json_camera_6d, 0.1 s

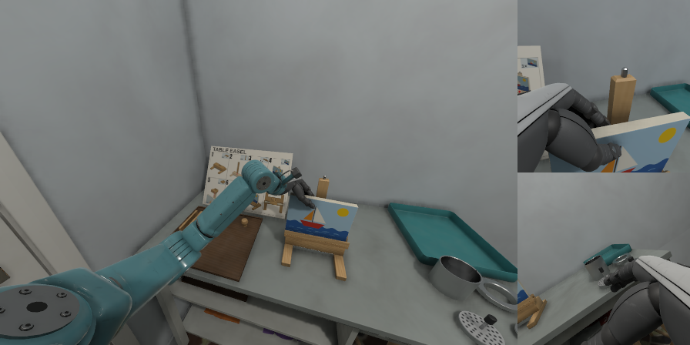R 411 420 167, -51 -12 86, 83 -32 45, 96, tips 15 -12 123, 21 106 124, 4 106 125. L 168 95 551, 68 72 15, -27 44 -86, 10, tips 15 -33 124, 20 -58 125, 4 -58 126. Base. Head 38 26. Camera 535, 0 -90 -44
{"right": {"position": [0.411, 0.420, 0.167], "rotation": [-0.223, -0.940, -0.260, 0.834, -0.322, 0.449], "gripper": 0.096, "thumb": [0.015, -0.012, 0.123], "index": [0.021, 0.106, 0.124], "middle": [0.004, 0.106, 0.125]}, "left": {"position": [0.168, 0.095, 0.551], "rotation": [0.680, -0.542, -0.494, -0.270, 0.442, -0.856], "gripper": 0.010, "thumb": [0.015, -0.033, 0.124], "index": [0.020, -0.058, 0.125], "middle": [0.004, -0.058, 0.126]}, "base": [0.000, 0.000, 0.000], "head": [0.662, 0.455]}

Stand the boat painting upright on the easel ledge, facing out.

{"right": {"position": [0.411, 0.420, 0.167], "rotation": [-0.223, -0.940, -0.260, 0.834, -0.322, 0.449], "gripper": 0.096, "thumb": [0.015, -0.012, 0.123], "index": [0.021, 0.106, 0.124], "middle": [0.004, 0.106, 0.125]}, "left": {"position": [0.168, 0.100, 0.554], "rotation": [0.662, -0.560, -0.498, -0.269, 0.443, -0.855], "gripper": 0.000, "thumb": [0.017, -0.054, 0.117], "index": [0.020, -0.045, 0.120], "middle": [0.004, -0.051, 0.122]}, "base": [0.000, 0.000, 0.000], "head": [0.660, 0.457]}
